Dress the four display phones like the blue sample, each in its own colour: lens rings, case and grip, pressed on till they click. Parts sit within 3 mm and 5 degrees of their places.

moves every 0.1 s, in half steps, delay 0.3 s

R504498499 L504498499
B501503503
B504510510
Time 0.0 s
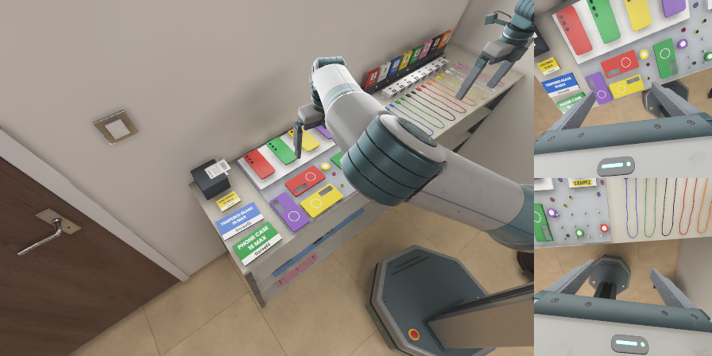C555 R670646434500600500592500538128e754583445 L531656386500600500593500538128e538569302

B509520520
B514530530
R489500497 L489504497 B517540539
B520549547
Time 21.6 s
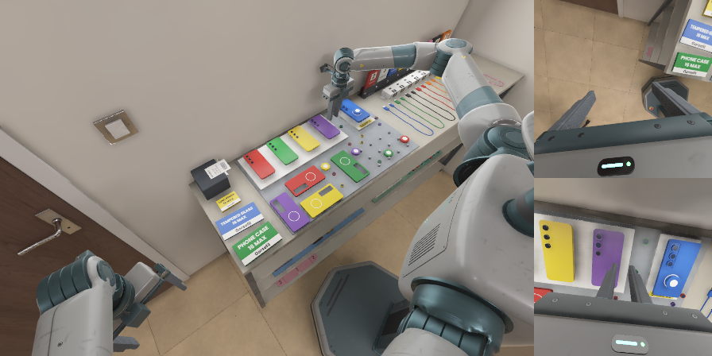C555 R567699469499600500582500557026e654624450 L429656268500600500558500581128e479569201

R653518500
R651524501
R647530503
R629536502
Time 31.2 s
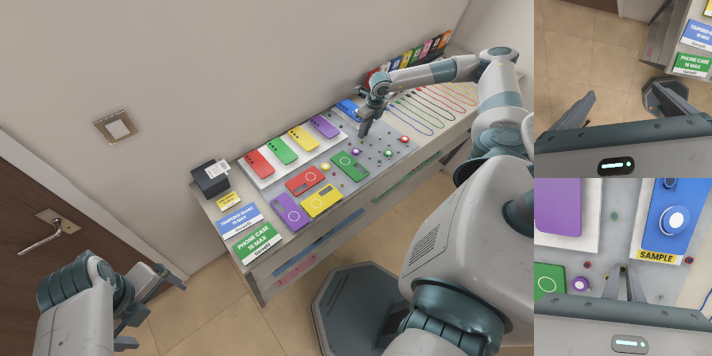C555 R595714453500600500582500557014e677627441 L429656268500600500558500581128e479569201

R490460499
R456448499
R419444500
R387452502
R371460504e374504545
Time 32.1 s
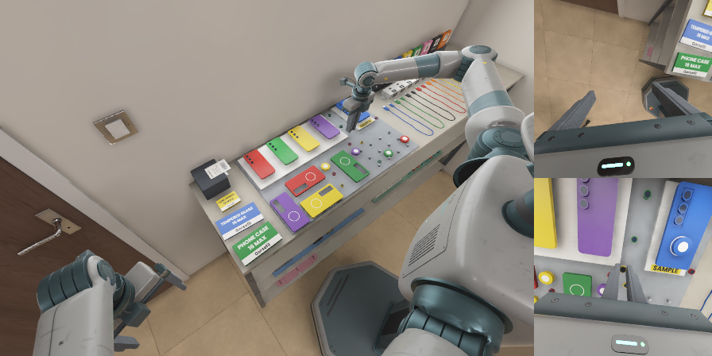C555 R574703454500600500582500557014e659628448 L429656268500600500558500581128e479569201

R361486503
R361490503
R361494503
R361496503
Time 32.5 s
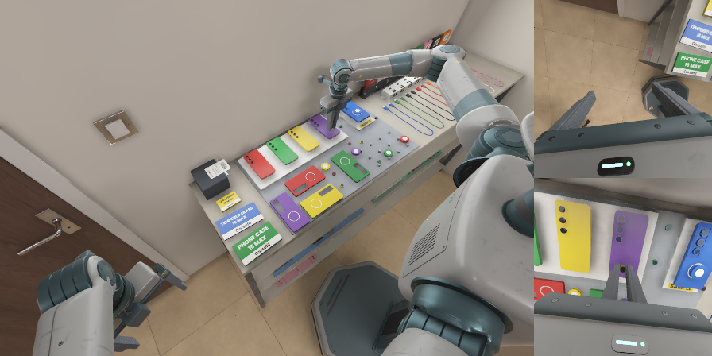C555 R552700455500600500582500557014e637629452 L429656268500600500558500581128e479569201

R363502504
R371506504
R397514503
R426516501
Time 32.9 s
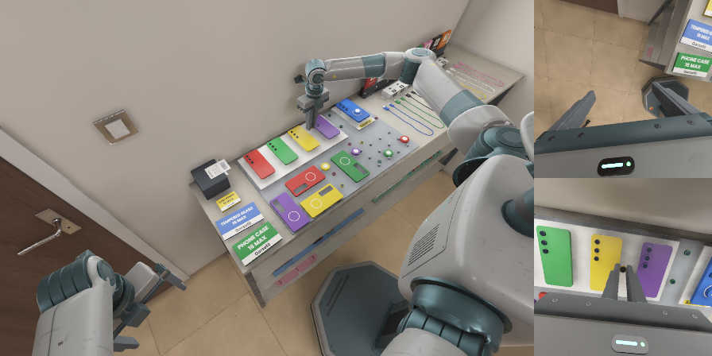C555 R532700455500600499582500557014e620630452 L429656268500600500558500581128e479569201

R460514501
hold
hold
hold
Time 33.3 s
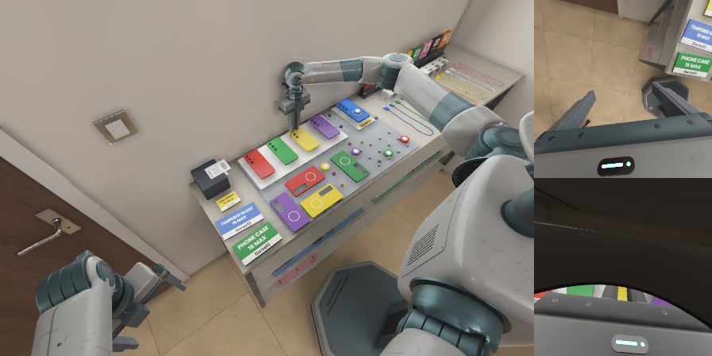C555 R516702456500600500582500557014e602631448 L429656267500600500558500581128e479569201

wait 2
R503504500
R504510501
R504516501
R503520500
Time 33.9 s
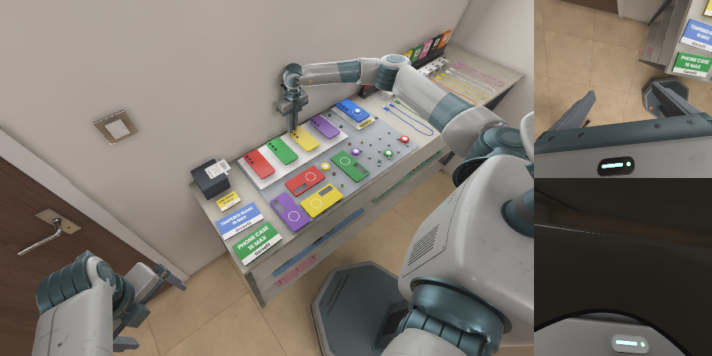C555 R514703456500600500582500557014e600632448 L429656267500600500558500581128e479569201

R503524500
R503526500
R503530500
hold
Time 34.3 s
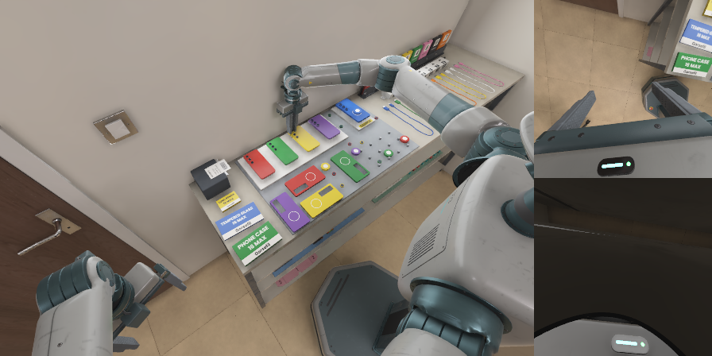C555 R515705456500600500582500557014e600633447 L429656267500600500558500581128e479569201

R503512500e493498499
R503496500
R503492500
hold
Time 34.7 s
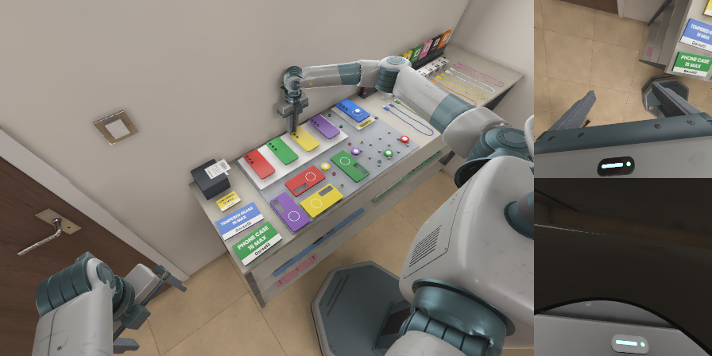C555 R515706456499600500582500557014e600633447 L429656267500600500558500581128e479569201

hold
hold
hold
hold
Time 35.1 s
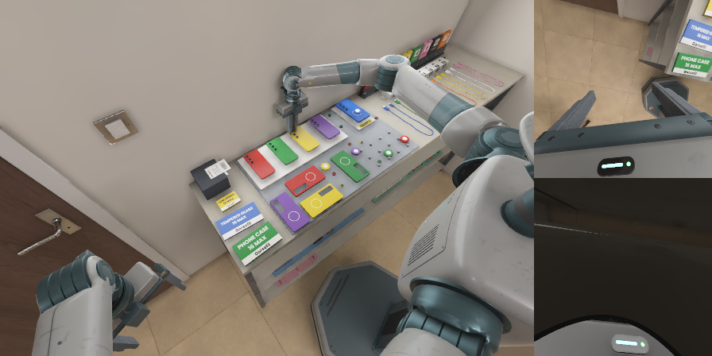C555 R515706456500600500582500557014e600632448 L429656268500600500558500581128e479569201

R503494500500500500511
R503496500
R503498500
R503502500
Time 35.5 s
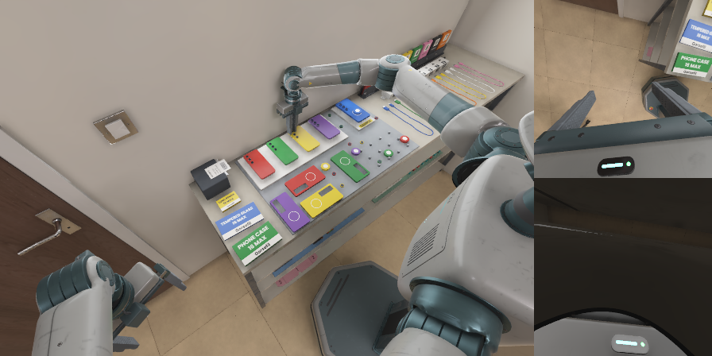C555 R515706456500600500582500557014e600632448 L429656268500600500558500581128e479569201

R504494499
R508476497
R534468494
R570470487
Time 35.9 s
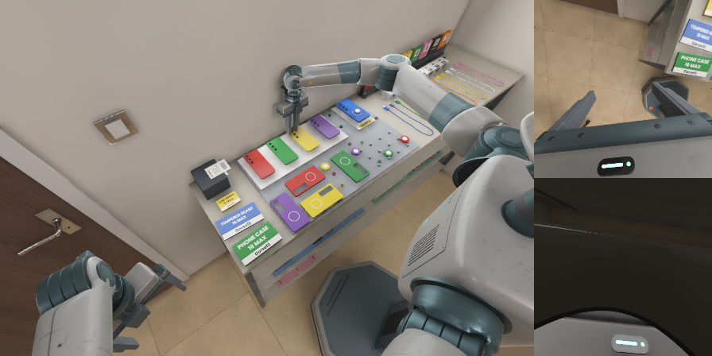C555 R515705456500600500582500557025e600632448 L429656267500600500558500581128e479569201

R606482482
R627490481
R635498478
R638502478
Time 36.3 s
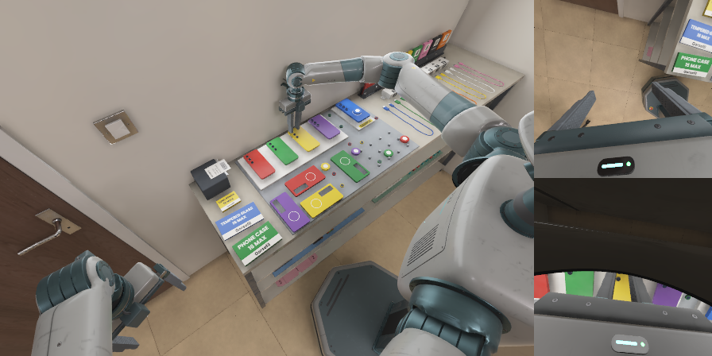C555 R521701455500600500582500557025e609630450 L429656267500600500558500581128e479569201

R637506476
R637508476
R637510476
R637510476
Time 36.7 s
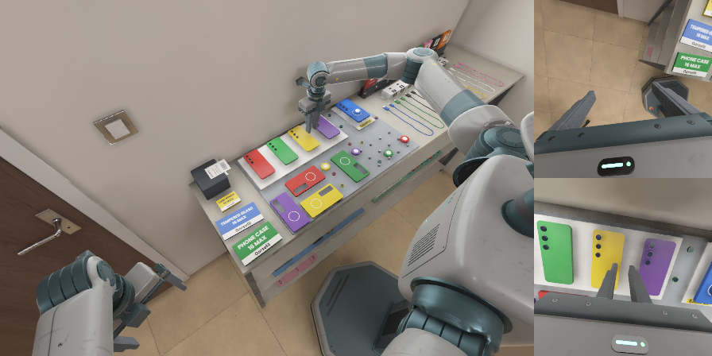C555 R541701452499600501582500557025e630630452 L429656268500600500558500581128e479569201

R635512475
R635514475
R634518476
R630522478
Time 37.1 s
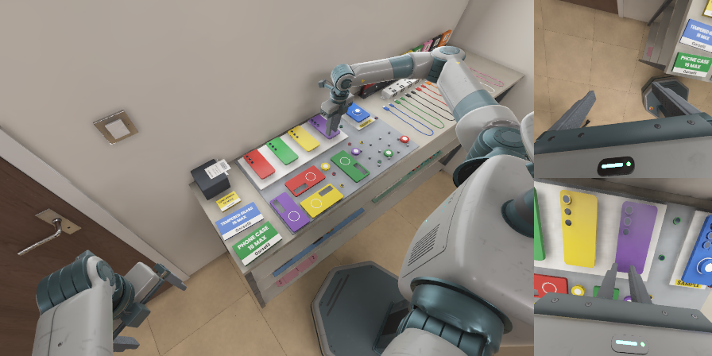C555 R560702449499600501582500557025e646629451 L429656268500600500558500581128e479569201

R611524480
R585526484
R552522489
hold
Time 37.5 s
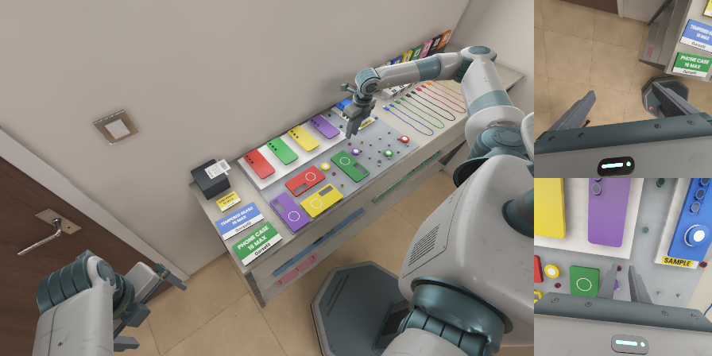C555 R584706445499600500582500557025e671627444 L429656268500600500558500581128e479569201

hold
R504500499
hold
hold
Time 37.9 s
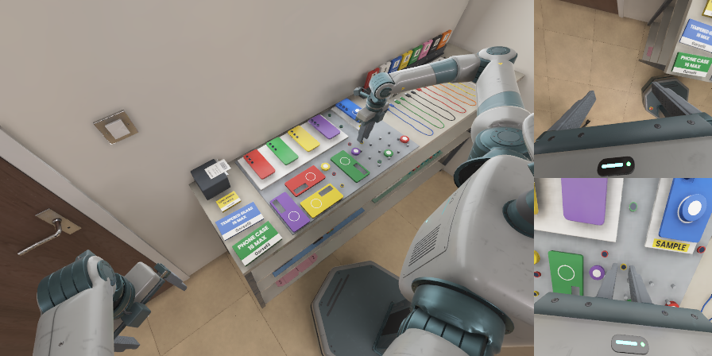C555 R592709443500600500582500557025e676627442 L429656268500600500558500581128e479569201

R503512497
R503522497
R503528497
R501524499
hold
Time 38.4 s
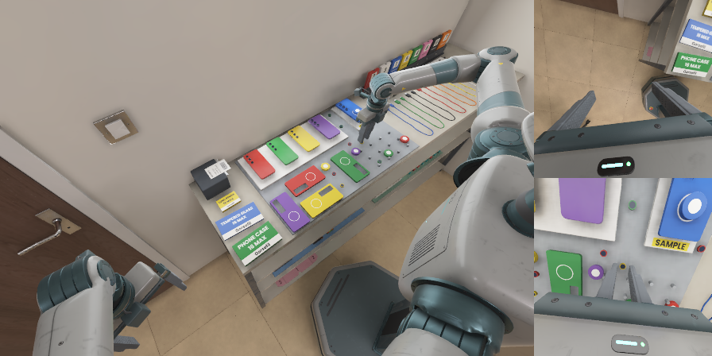C555 R593710443500600500582500557025e676627442 L429656268500600500558500581128e479569201

hold
hold
R501500499500502500481
hold
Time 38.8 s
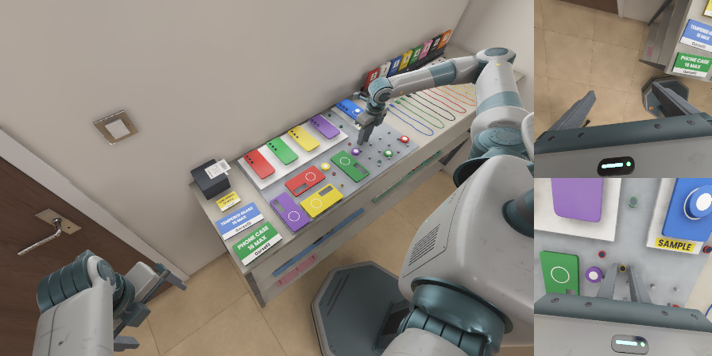C555 R593714443500600500582500557025e676628442 L429656268500600500558500581128e479569201

hold
hold
R500496500
R494478500
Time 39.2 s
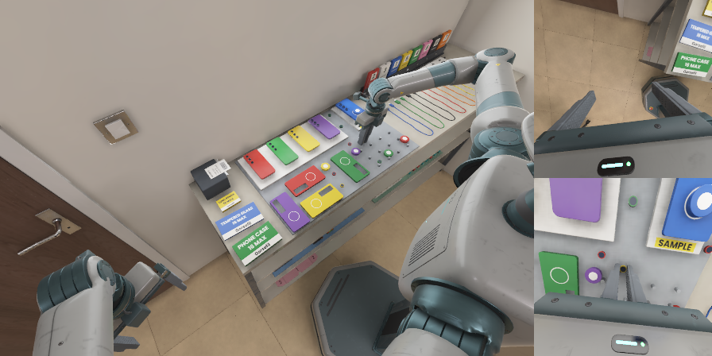C555 R593714443500600500583500556014e676628442 L429656268500600500558500581128e479569201

R483460500
R446450504
R408450509
R376458514
R360466515e362516542
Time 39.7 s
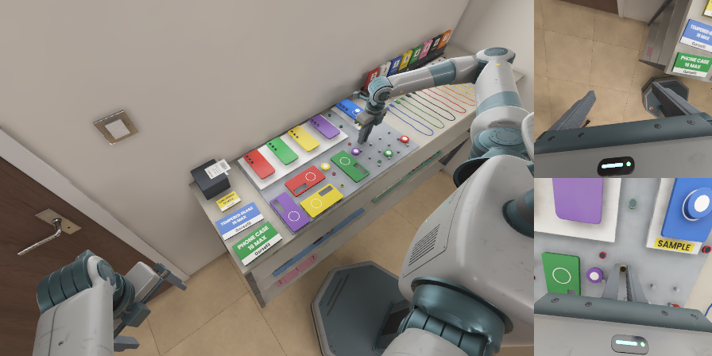C555 R592712443500600500583500556014e676627442 L429656268500600500558500581128e479569201

R355472515e356508537
R355476515
R356478514
R355480515
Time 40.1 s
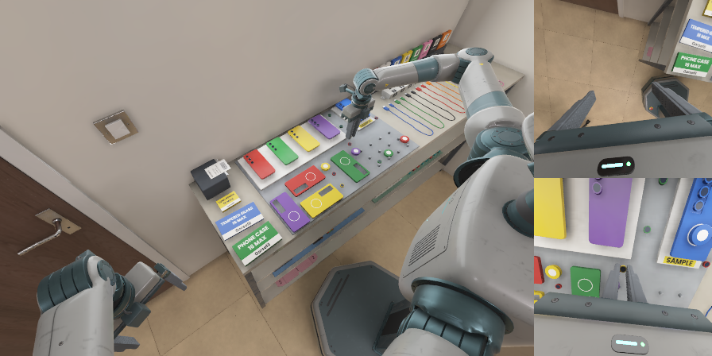C555 R572704446500600499583500556014e654630449 L429656268500600500558500581128e479569201

R355486515
R353490517
R355496515
R362500514
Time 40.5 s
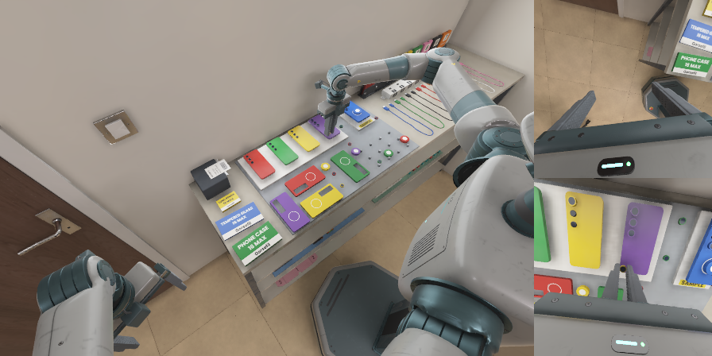C555 R552702448501600499583500556014e637631452 L429656268500600500558500581128e479569201

R388508512
R420514509
R456514505
hold
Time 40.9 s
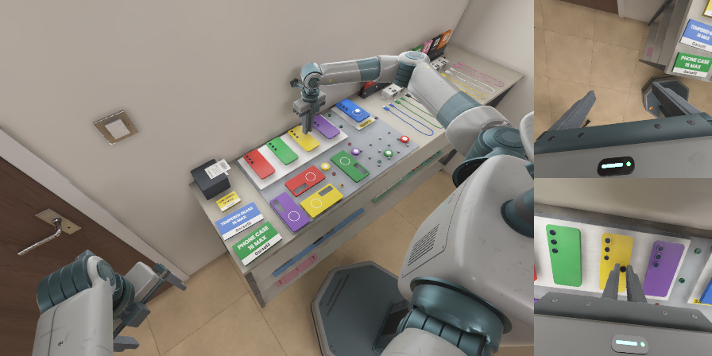C555 R528701450501600499583500556014e613632451 L429656268500600500558500581128e479569201

R496502501
hold
hold
hold
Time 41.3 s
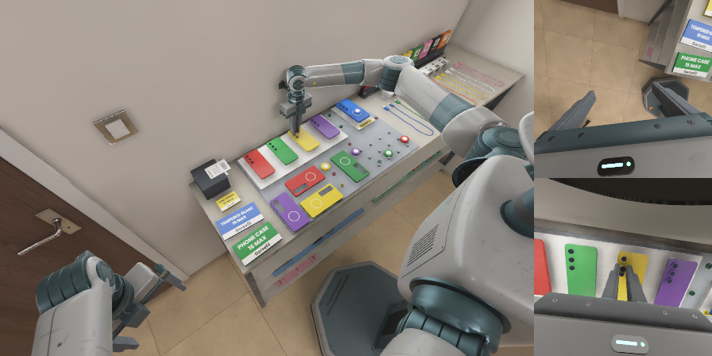C555 R518703451500600500583500556014e603633448 L429656267500600500558500581128e479569201

R503504500
R504510499
R504516499
R504520499
R501524499
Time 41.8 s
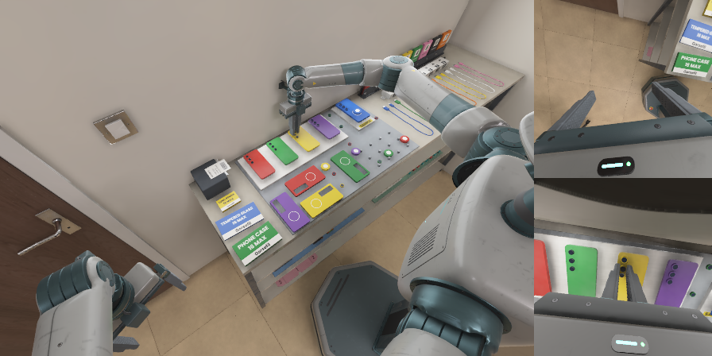C555 R517703452500600500583500556014e603633448 L429656267500600500558500581128e479569201

R501526499
R503528500
hold
R503512500
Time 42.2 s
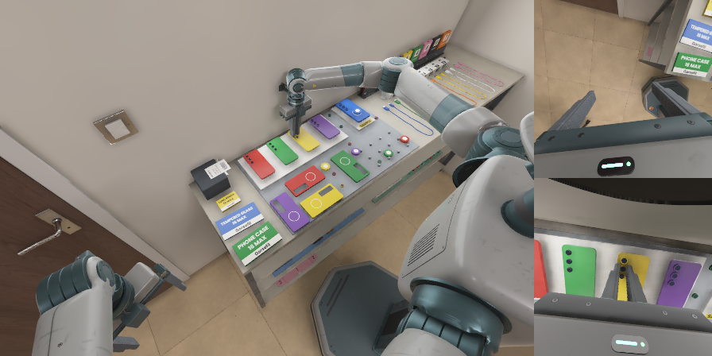C555 R518706451500600500583500556014e603635448 L429656267500600500558500581128e479569201

R503496500
R503492500
hold
hold
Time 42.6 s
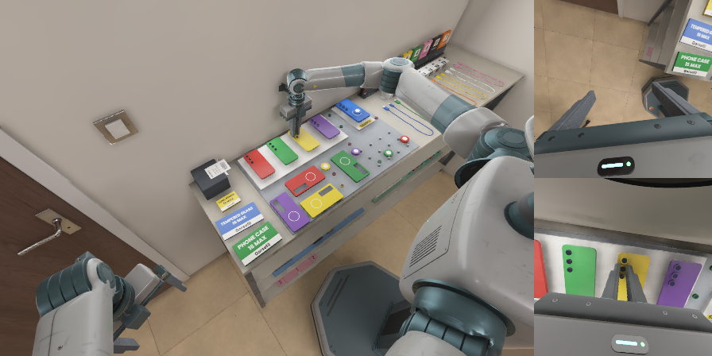C555 R518706451500600500583500556014e603635448 L429656267500600500558500581128e479569201

hold
hold
hold
R501494501500500500511
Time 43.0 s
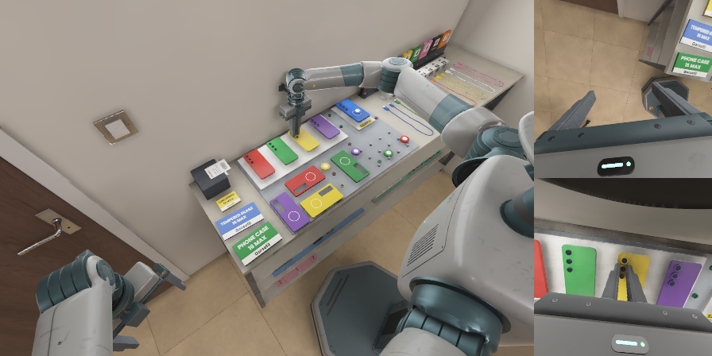C555 R518706451500600500583500556014e603635448 L429656268500600500558500581128e479569201

R503498500
hold
R503502497
R504492496
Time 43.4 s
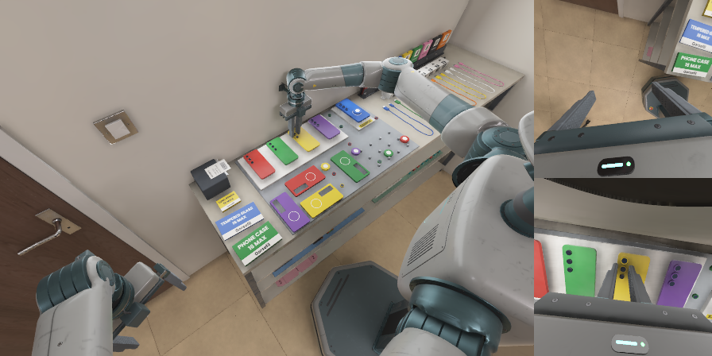C555 R517705451500600500583500556025e603635448 L429656268500600500558500581128e480569201

R508474489
R526468464
R548474430
R572488400
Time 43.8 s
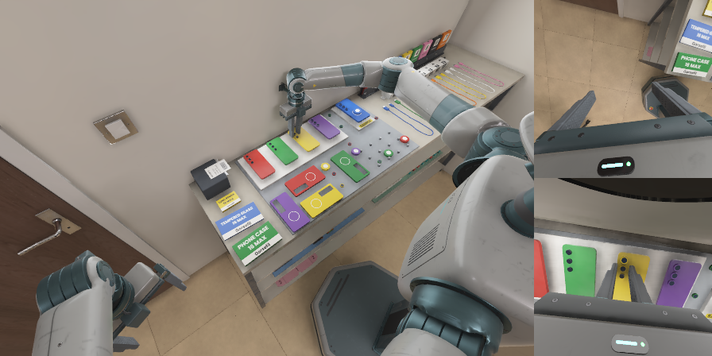C555 R518705451500600500583500556025e603634448 L429656268500600500558500581128e479569201

R581498381
R587506375
R587510373
R587512373499500499500
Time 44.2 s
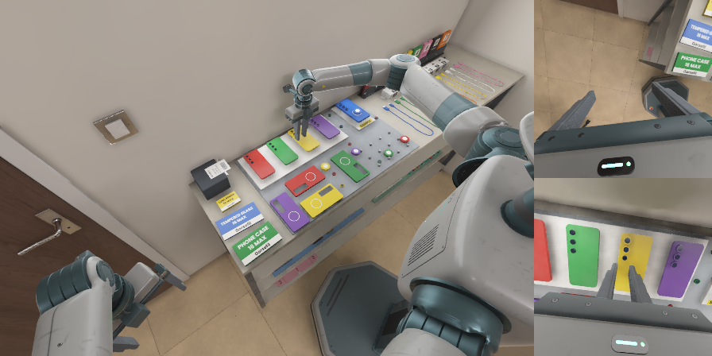C555 R527701438500600500583500556025e612633450 L429656267500600500558500581128e479569201

R587514373
R588514374
R588516374
R588518374
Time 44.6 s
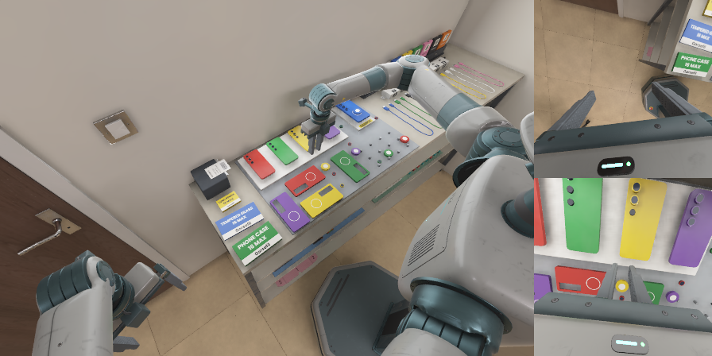C555 R538703421499600501583500556025e617635451 L429656267500600500558500581128e479569201

R587522375
R576524390
R561524411
R540518441
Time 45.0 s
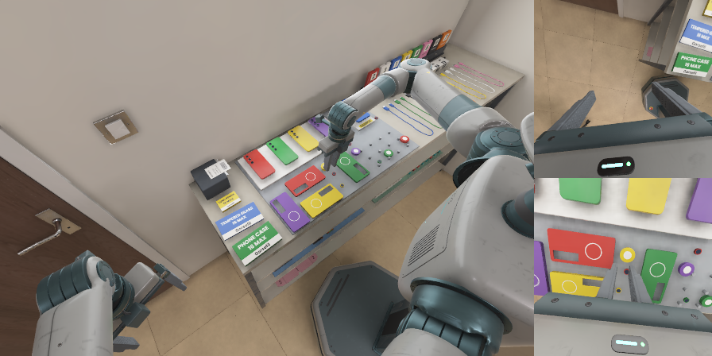C555 R553706398499600501583500556025e620639451 L429656267500600500558500581128e479569201

hold
hold
hold
hold
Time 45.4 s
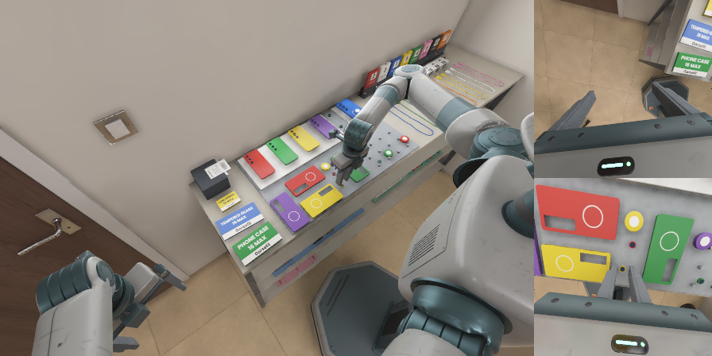C555 R561709387500600500583500556025e619643450 L429656267500600500558500581128e479569201

hold
R503512497
R503524497
R503530497
R501526499
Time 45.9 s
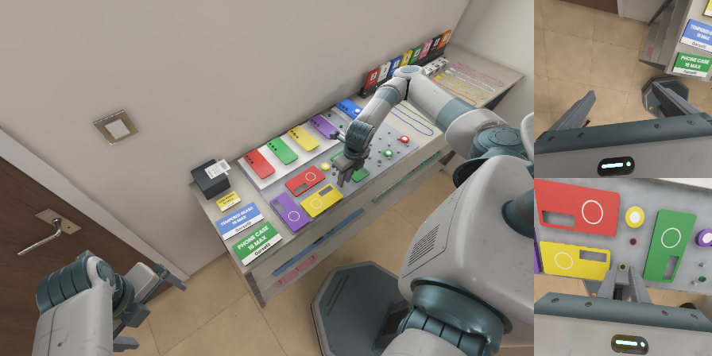C555 R561709387500600500583500556025e618644449 L429656267500600500558500581128e479569201

hold
hold
hold
R503500500500498500481
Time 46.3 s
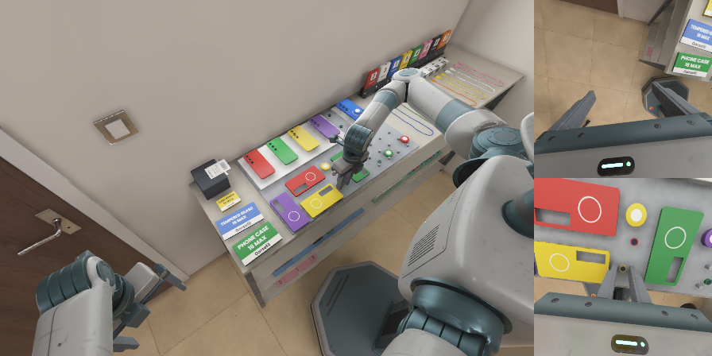C555 R561714386500600500583500556025e619647449 L429656267500600500558500581128e479569201

hold
hold
hold
R501496501
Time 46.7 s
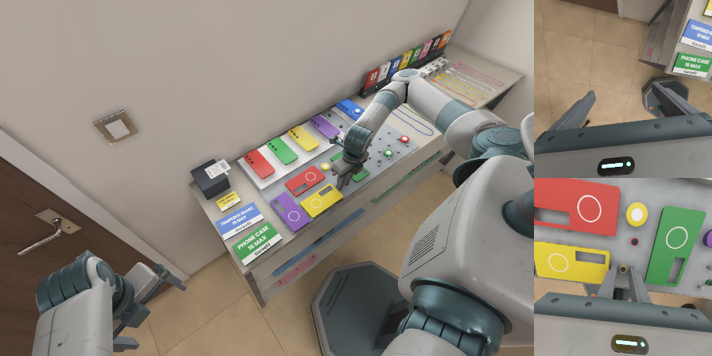C555 R561714386500600500582500557015e619647449 L429656267500600500558500581128e479569201

R499482504
R490466516
R471458544
R451460577
R434466603
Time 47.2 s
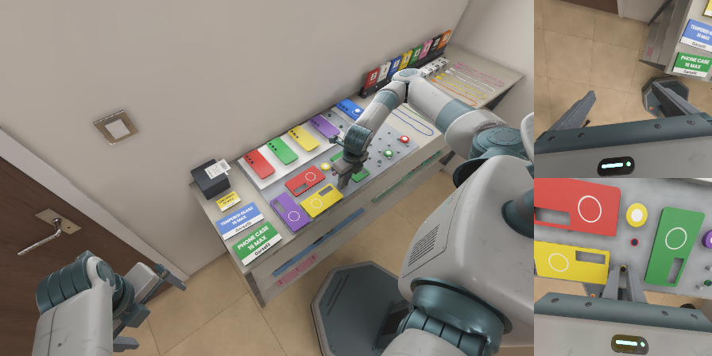C555 R561712387500600500582500557015e619646449 L429656267500600500558500581128e479569201

R426472615501502501500e507468507
R423476617e496470504
R422480619e486472503
R423482620e477478500
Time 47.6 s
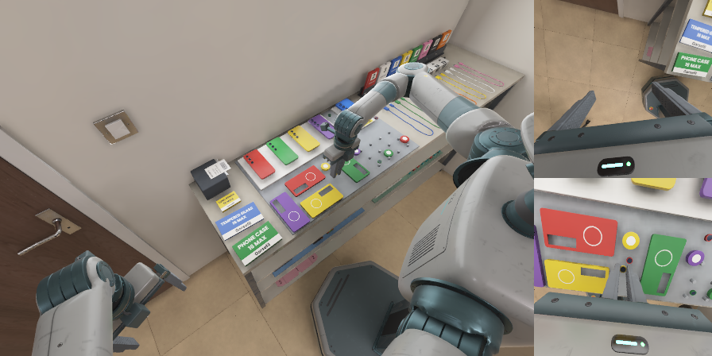C555 R552707401501600499582500557015e620640450 L429656267500600500558500581128e479569201

R423484620
R423484620
R423486620
R423488617
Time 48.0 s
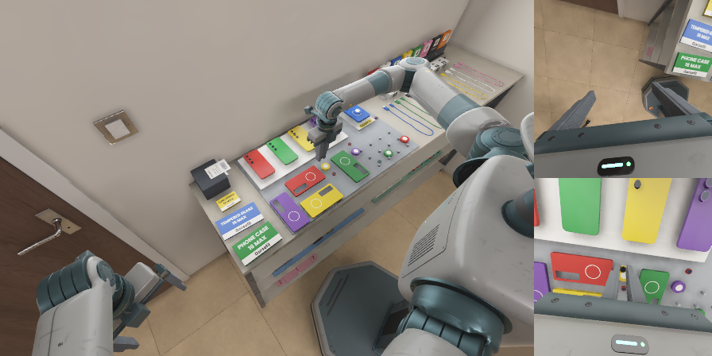C555 R539704420501600500582500557015e618636451 L429656267500600500558500581128e479569201

R426492612
R439498592
R456504569
R475506540
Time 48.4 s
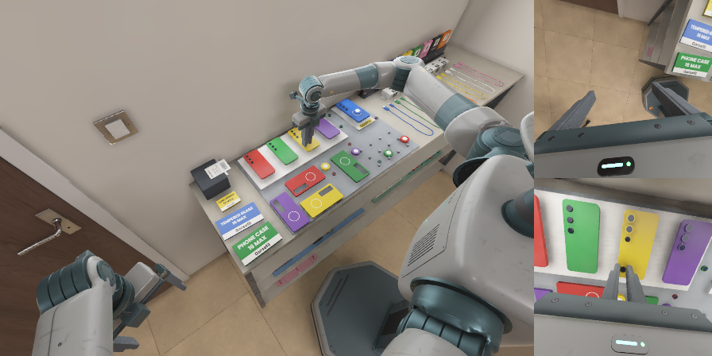C555 R526702438501600499582500557015e611635450 L429656268500600500558500581128e479569201

hold
hold
hold
hold
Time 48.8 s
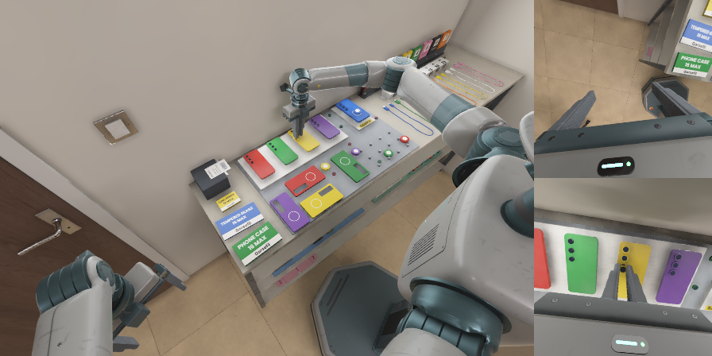C555 R520703447500600500582500557015e606635449 L429656268500600500558500581128e479569201

R503504497
R503510497
R503516497
R504518499
R503522500
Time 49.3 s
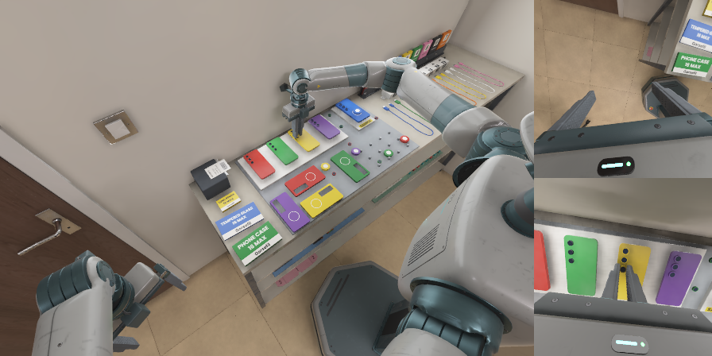C555 R520704447500600500582500557015e606635449 L429656267500600500558500581128e479569201

R503526500
R503526500
hold
R503510500
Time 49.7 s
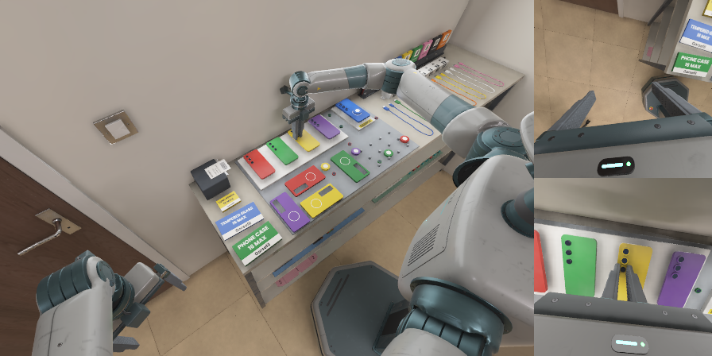C555 R520706447500600501583500556015e606636449 L429656267500600500558500581128e479569201

R503494500
R503490500
hold
hold
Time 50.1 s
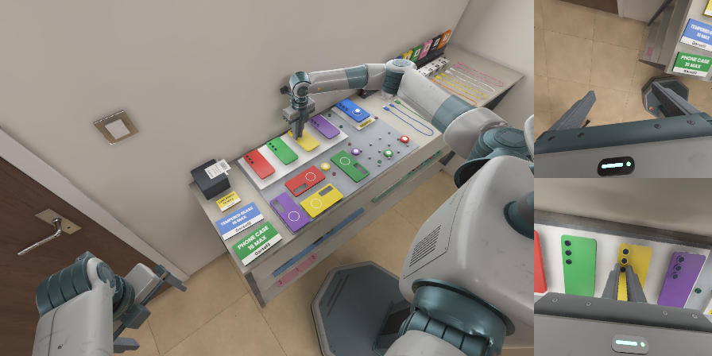C555 R520706447500600501583500556015e606636449 L429656267500600500558500581128e479569201

hold
hold
hold
R501492499500500500511
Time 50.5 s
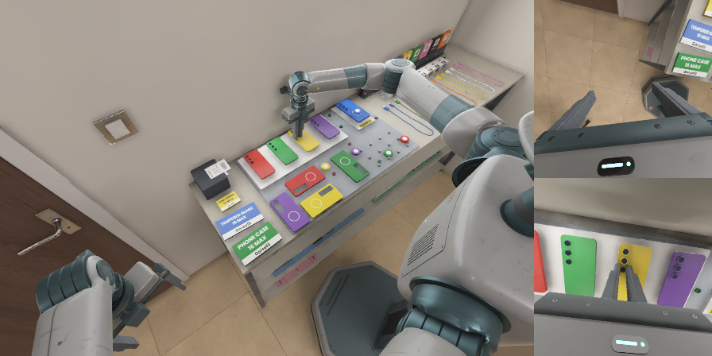C555 R520706447500600500582500557015e606636449 L429656268500600500558500581128e479569201

R501496499
R501498499
R504504499
R506494500
R511474503
